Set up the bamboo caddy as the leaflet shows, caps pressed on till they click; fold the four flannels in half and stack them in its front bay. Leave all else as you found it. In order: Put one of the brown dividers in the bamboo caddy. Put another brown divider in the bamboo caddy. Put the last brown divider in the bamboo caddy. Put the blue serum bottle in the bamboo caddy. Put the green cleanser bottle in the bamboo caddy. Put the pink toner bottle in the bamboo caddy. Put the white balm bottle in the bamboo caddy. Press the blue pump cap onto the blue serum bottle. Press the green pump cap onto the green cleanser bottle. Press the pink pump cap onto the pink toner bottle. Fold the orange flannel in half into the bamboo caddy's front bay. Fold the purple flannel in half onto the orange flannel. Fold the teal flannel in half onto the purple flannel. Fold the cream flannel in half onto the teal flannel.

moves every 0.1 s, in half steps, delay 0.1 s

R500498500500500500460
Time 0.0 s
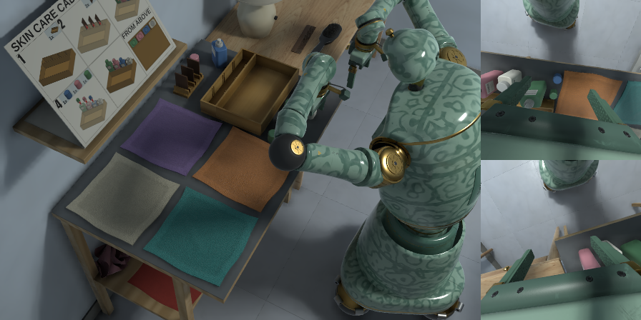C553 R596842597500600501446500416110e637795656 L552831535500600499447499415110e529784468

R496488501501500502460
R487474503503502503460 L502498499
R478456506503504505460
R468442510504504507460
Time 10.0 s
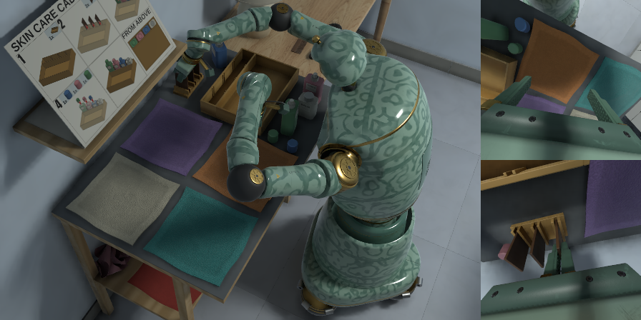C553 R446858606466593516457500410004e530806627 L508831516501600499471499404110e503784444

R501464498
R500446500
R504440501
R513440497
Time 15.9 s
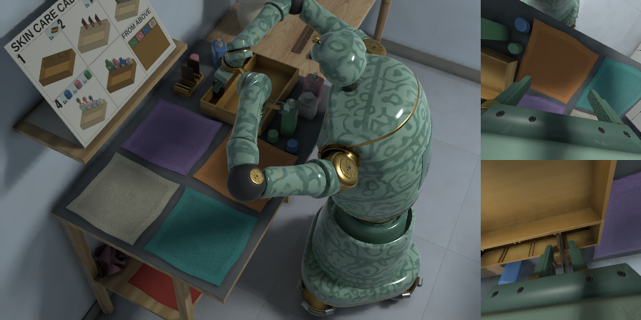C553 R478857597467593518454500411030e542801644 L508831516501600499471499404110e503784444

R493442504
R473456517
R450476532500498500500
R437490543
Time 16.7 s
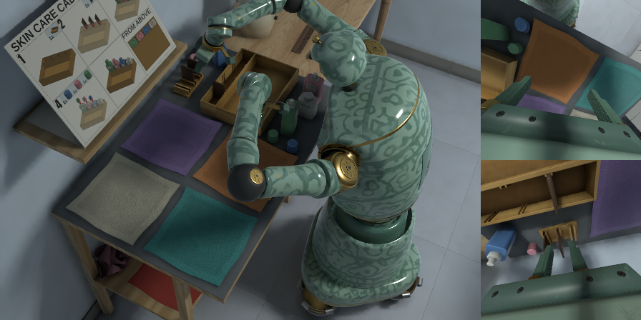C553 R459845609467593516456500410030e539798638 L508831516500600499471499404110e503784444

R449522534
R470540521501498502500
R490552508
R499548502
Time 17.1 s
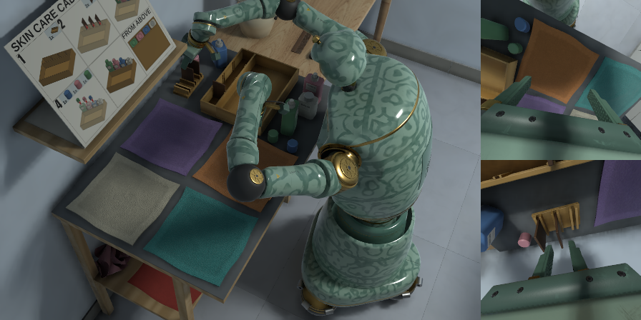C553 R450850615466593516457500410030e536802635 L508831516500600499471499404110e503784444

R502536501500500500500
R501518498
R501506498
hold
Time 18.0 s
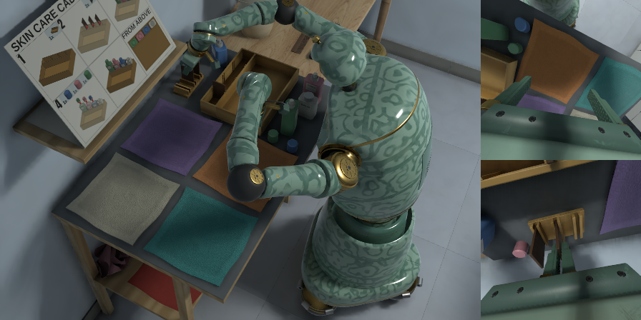C553 R450858615466593516457500410004e535806636 L508831516501600499471499404110e503784444

hold
hold
R502484501
R502466501
R500450500
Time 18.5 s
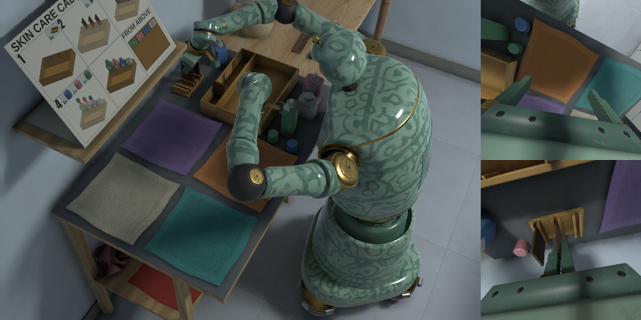C553 R450855615466593516457500410004e535804635 L508831516501600499471499404110e503784444

R502442499
R509440496
R519446493
R538466483e518482517
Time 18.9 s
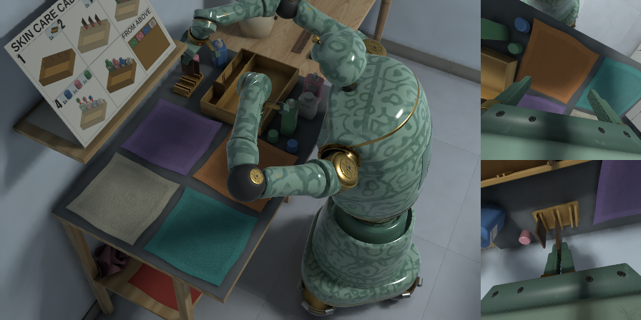C553 R452843614466593516457500410004e537797635 L508831516501600499471499404110e503784444

R556486478e527490532
R567496483e535492540
R570500492
R572500501499502498500
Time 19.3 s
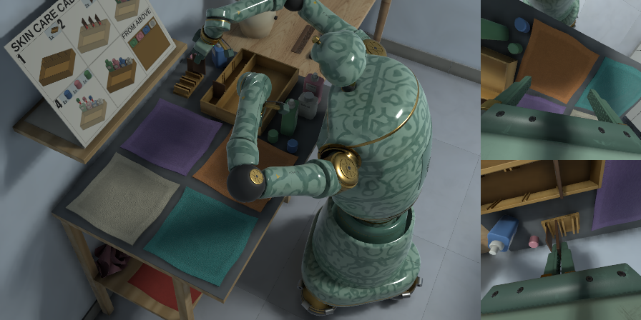C553 R463841611465592516457500410004e542796641 L508831516501600499471499404110e503784444

R575500506499504498500
R575502508501504498500
R572502509501504498500
R562506506
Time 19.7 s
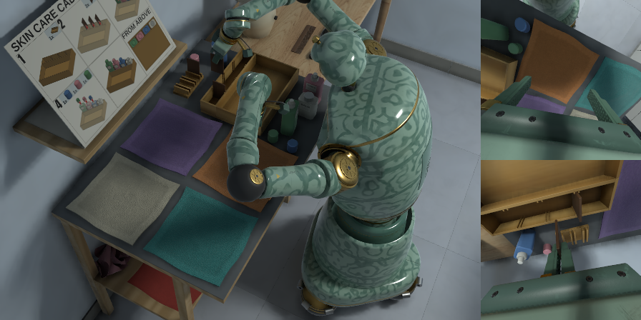C553 R478841612466592517455500411004e551795649 L508831516501600499471499404110e503784444

R548512505
R528518503498502499500
R512522501
R504514499
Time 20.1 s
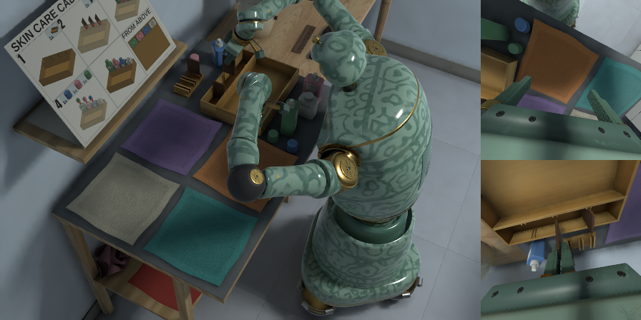C553 R487844614466593517454499411004e557796655 L508831516501600499471499404110e503784444

hold
hold
hold
R499500502
R501502502
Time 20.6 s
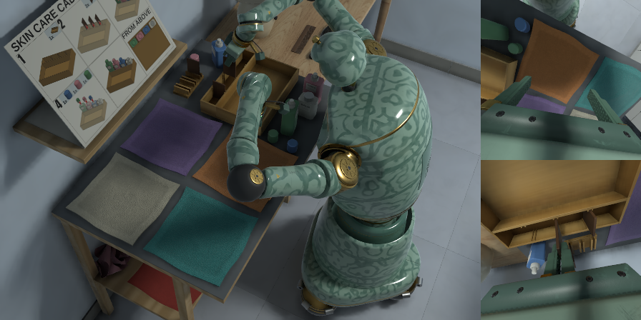C553 R487845614467593517454499411004e557797655 L508831516501600499471499404110e503784444

R502504501
R502506501
R500508500
R500508500
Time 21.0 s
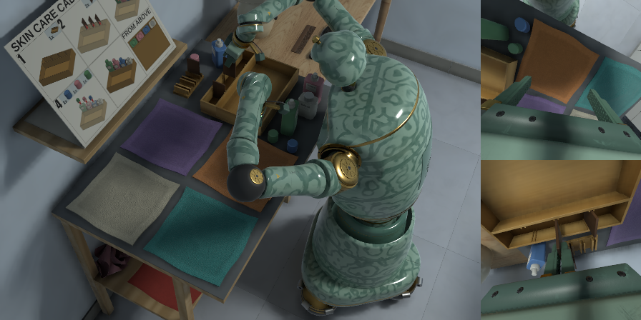C553 R487847614466593517454499411004e557797655 L508831516501600499471499404110e503784444

R502510501
R502510499
R502510499
R500510500
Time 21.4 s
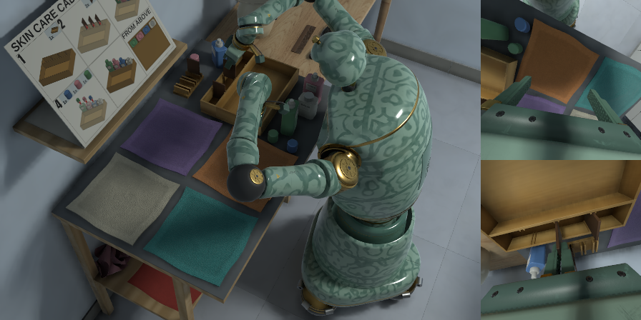C553 R487849614466593517454499411004e557798656 L508831516501600499471499404110e503784444

R500510500
R502510501
R502510499
R502510501
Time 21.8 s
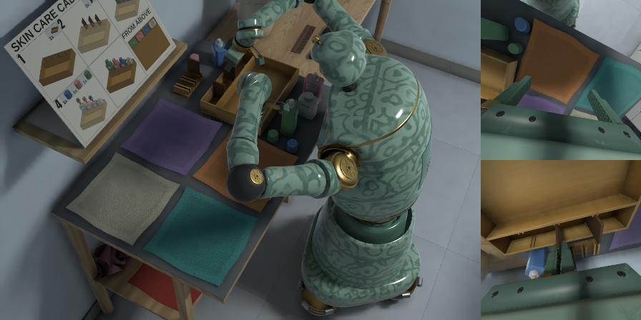C553 R487852614466593517454499411004e557800656 L508831516501600499471499404110e503784444

R500510500
R502510501
R502510499
R502512499
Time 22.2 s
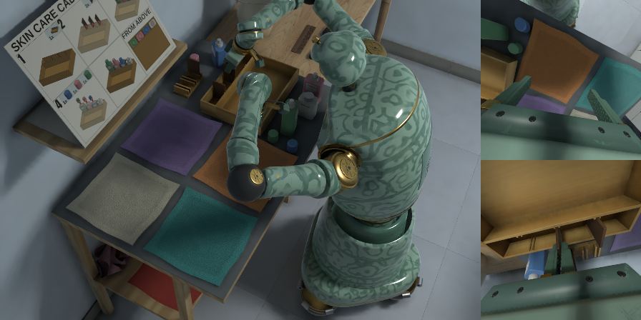C553 R487854614466593517454499411004e557801656 L508831516501600499471499404110e503784444

R500512500
R500510500
R502510501
R502510501
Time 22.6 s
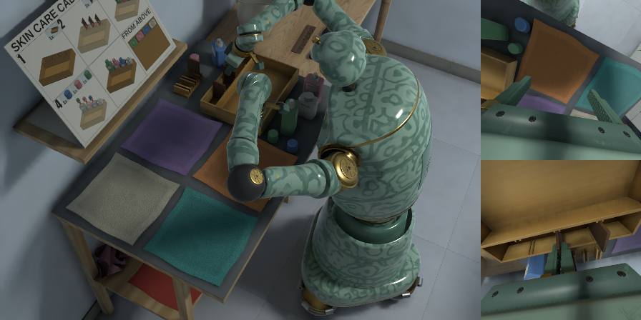C553 R487857614466593517454499411004e556802656 L508831516501600499471499404110e503784444

R502510501
R502510501
R502508501
R502498501
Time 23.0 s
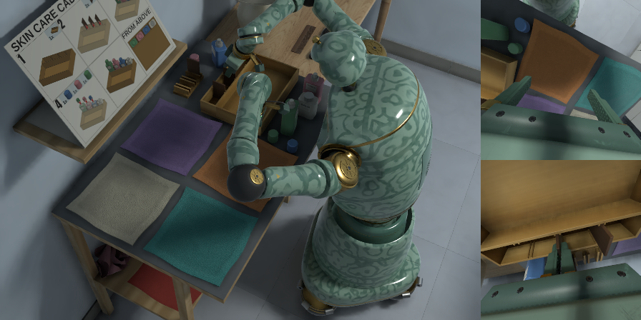C553 R487858614466592517454499411004e556803656 L508831515500600499471499404110e503784444

hold
hold
hold
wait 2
R502498501500500500526
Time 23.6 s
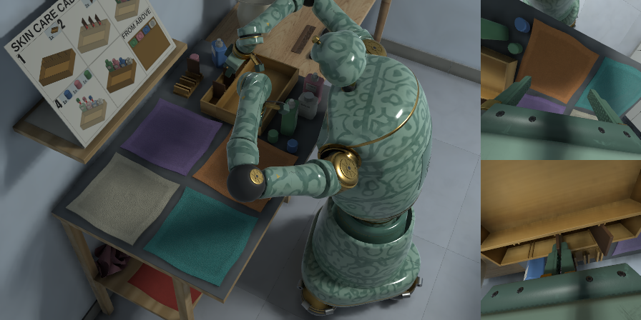C553 R487858614466593517454499411004e556803656 L508831515501600499471499404110e503784444

hold
hold
hold
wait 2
R500482500
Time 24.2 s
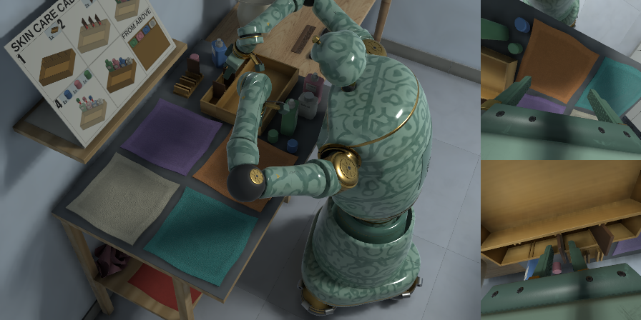C553 R487858614466593517454499411030e556803657 L508831516501600499471499404110e503784444

R500462500
R498446499
R491440502
R466456512502498499500
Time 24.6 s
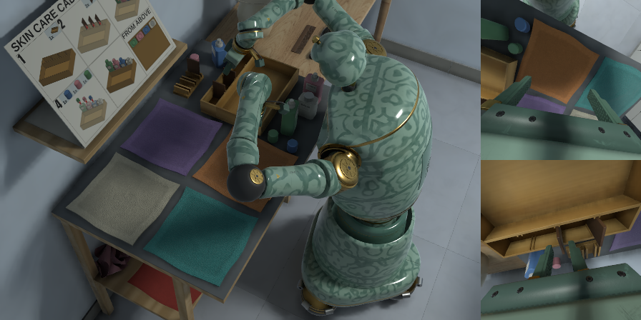C553 R487852614466593517454499411030e557800656 L508831516501600499471499404110e503784444

R443476520
R427490526502498501500
R422496527
R420498528499496502500
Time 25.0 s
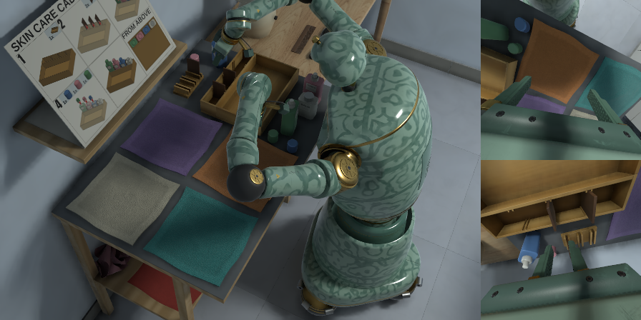C553 R476845617467593517455500411030e552797651 L508831516501600499471499404110e503784444

R418502528
R427510524502496501500
R440520521
R465538513
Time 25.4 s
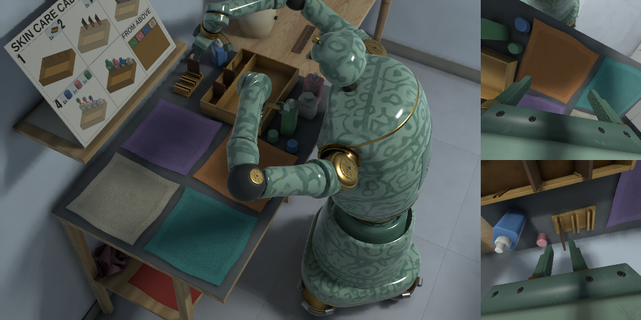C553 R459846623468593516457500410030e543799644 L508831516500600499471499404110e503784444

R488552505
R499550502
R502538501
R502520499
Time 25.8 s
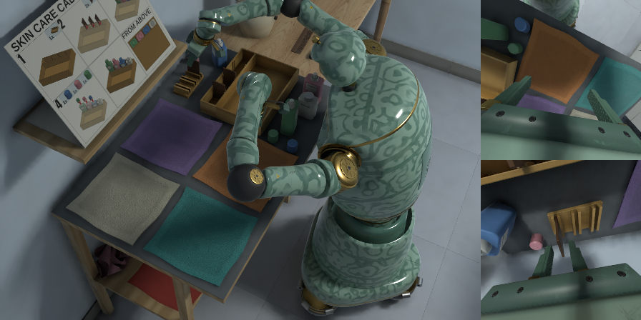C553 R454855625467593516457501410030e540804642 L508831516501600499471499404110e503784444

hold
hold
R500500500499500502470
R500500500
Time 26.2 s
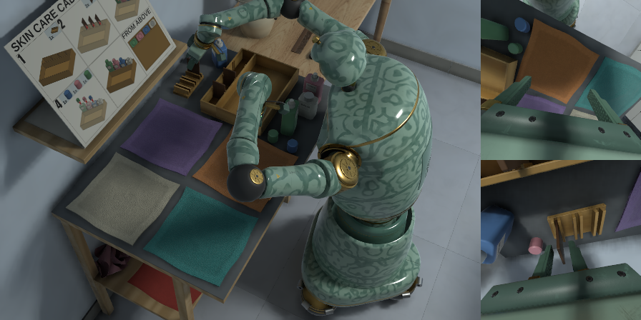C553 R454858625467593516457500410026e540806643 L508831516501600499471499404110e503784444

R502498501500500500500
hold
hold
hold
R500482500
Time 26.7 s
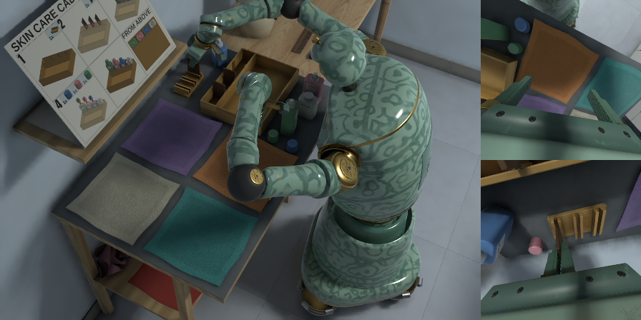C553 R455858625467593516457500410004e540806643 L508831516501600499471499404110e503784444

R500464500
R501446498
R503438497
R514440493
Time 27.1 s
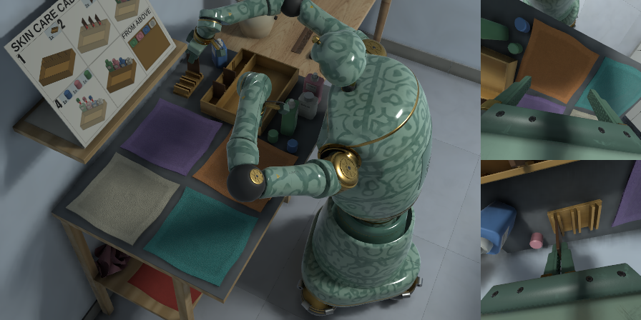C553 R454850625466593516458500409004e541800642 L508831516501600499471499404110e503784444

R528450487
R548468482
R565486480
R574498493
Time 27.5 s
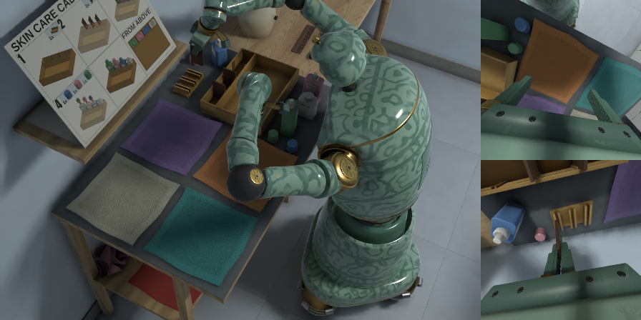C553 R462841622466593516457500409004e547795646 L508831515501600499471499404110e503784444

R576502510499502498500
R577500521499504498500
R576500525
R578500525501504498500
